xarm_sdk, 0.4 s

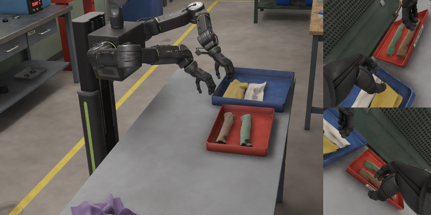R 527 -91 962, 7 0 -100, 99 8 7, 36, tips 12 16 104, 18 64 105, 4 64 105, -11 64 102, -23 65 91. L 555 85 962, 7 -2 -100, -93 36 -7, 36, tips 12 -15 104, 18 -63 105, 3 -63 105, -11 -64 102, -23 -66 92. Base. Camera 1128 -1833 1757, -39 82 -43, 91 40 -5
right.set_servo_cartesian([527.3, -90.7, 961.9, 175.9, 0.2, 94.8])
right.set_gripper_position(375)
right.move_thumb(12.3, 15.6, 104.3)
right.move_index(17.8, 63.6, 105.4)
right.move_middle(3.6, 63.9, 105.2)
right.move_ring(-10.6, 63.7, 102.2)
right.move_little(-23.2, 65.2, 91.5)
left.set_servo_cartesian([554.6, 84.8, 962.2, -176.0, 0.2, -111.0])
left.set_gripper_position(376)
left.move_thumb(12.2, -15.1, 104.1)
left.move_index(17.8, -63.5, 105.0)
left.move_middle(3.3, -63.3, 105.0)
left.move_ring(-10.7, -63.7, 102.1)
left.move_little(-23.3, -65.6, 91.9)
base.move(0.0, 0.0, 0.0)

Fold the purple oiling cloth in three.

right.set_servo_cartesian([527.7, -91.0, 961.7, 175.9, 0.1, 94.9])
right.set_gripper_position(374)
right.move_thumb(12.4, 16.0, 104.4)
right.move_index(17.8, 62.8, 105.4)
right.move_ring(-10.6, 63.2, 102.1)
right.move_little(-23.1, 65.0, 91.5)
left.set_servo_cartesian([555.0, 84.6, 962.0, -176.1, 0.3, -111.0])
left.set_gripper_position(379)
left.move_thumb(12.4, -15.6, 104.2)
left.move_index(17.7, -63.5, 105.0)
left.move_ring(-10.7, -63.8, 102.1)
left.move_little(-23.2, -65.4, 91.9)
base.move(18.6, -99.1, -8.8)
